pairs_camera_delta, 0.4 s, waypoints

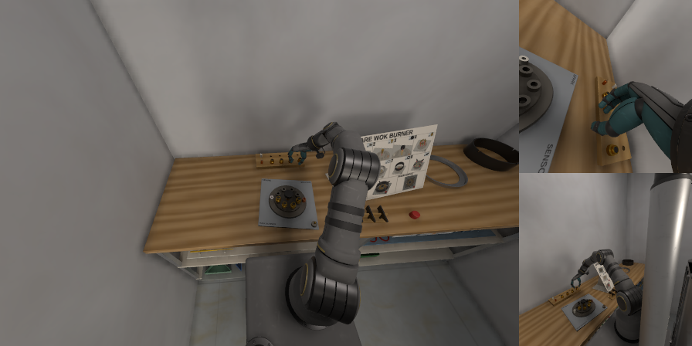R 172 -55 816, -4 69 72, -88 -37 31, 26, tips 12 20 105, 20 59 105, 5 58 106. Base. Camera 694, 0 -65 -76

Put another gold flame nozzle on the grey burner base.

position x=+42 y=-46 z=+69 rotation rx=+2.3 ry=+24.0 rz=+23.8 thumb thumb_x=+0 thumb_y=+0 thumb_z=+0 index index_x=+0 index_y=+0 index_z=+0 middle middle_x=+0 middle_y=+0 middle_z=+0 | base forward=+0 left=+0 turn_left=+0.0
